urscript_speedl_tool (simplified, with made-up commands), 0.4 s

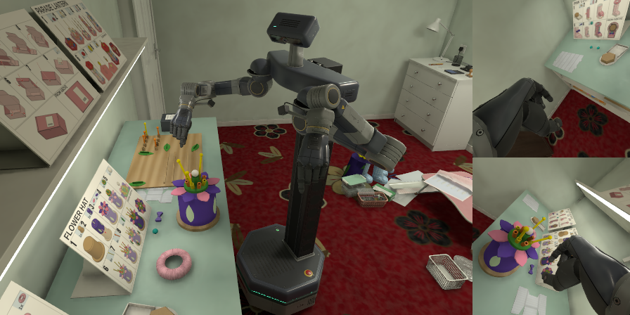R -221 631 1134, -15 96 -25, -7 -26 -96, 13, tips 15 27 124, 15 67 125, 7 43 74, -10 40 66, -21 39 59. L 185 511 697, -1 100 0, 31 0 95, 26, tips 15 -18 125, 15 -75 126, 6 -44 74, -10 -40 66, -22 -39 60. Base. Camera 1730, 0 53 85, 100 0 0

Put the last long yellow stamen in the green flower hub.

right: speedl(in_tool([-0.194, -0.217, 0.024, 0.20, -0.14, 0.81]), a=5)
right: rq_move(221)
right: set_thumb([0.000, 0.000, 0.000])
right: set_index([0.000, 0.000, 0.000])
right: set_middle([0.000, 0.000, 0.000])
right: set_ring([0.000, 0.000, 0.000])
right: set_little([0.000, 0.000, 0.000])
left: speedl(in_tool([0.001, 0.001, -0.001, 0.00, 0.00, 0.00]), a=5)
left: rq_move(185)
left: set_thumb([0.000, 0.000, 0.000])
left: set_index([0.000, 0.000, 0.000])
left: set_middle([0.000, 0.000, 0.000])
left: set_ring([0.000, 0.000, 0.000])
left: set_little([0.000, 0.000, 0.000])
set_base([0.000, 0.000, 0.000])
